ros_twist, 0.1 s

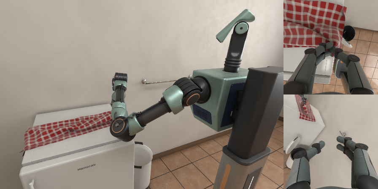R 499 -172 1067, 56 81 -17, 66 -31 69, 30, tips 0 -24 145, 12 23 147, -12 23 146. L 501 409 963, 30 1 -95, 10 -100 2, 0, tips 0 7 145, 12 -3 147, -12 -4 146. Camera -395 687 1419, 83 -43 -35, -44 -90 4

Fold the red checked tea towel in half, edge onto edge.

right_twist: {linear: {x: 0.000, y: 0.000, z: 0.000}, angular: {x: 0.00, y: 0.00, z: 0.00}}
right_gripper: {position: 0.030}
right_thumb: {thumb_x: 0.000, thumb_y: 0.000, thumb_z: 0.000}
right_index: {index_x: 0.000, index_y: 0.000, index_z: 0.000}
right_middle: {middle_x: 0.000, middle_y: 0.000, middle_z: 0.000}
left_twist: {linear: {x: 0.058, y: -0.013, z: -0.089}, angular: {x: -0.01, y: -0.06, z: 0.00}}
left_gripper: {position: 0.000}
left_thumb: {thumb_x: 0.000, thumb_y: 0.000, thumb_z: 0.000}
left_index: {index_x: 0.000, index_y: 0.000, index_z: 0.000}
left_middle: {middle_x: 0.000, middle_y: 0.000, middle_z: 0.000}
